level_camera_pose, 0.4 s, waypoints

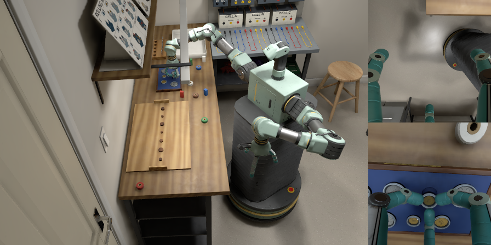R -162 1409 1884, 0 100 0, -43 0 -90, 22, tips 0 -20 132, 16 9 132, -16 9 132. L 268 1238 956, 0 100 0, -52 0 85, 142, tips 0 82 147, 71 -41 147, -71 -41 147. Base. Camera 1451, -5 71 71, 100 6 0
R459852721500600500457500410022t500500500i500500500m500500500 L567809489500600500448500585142t500500500i500500500m500500500 B500500500

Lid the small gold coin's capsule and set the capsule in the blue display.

R459857721500600500457500410007t500502499i495497497m504498497
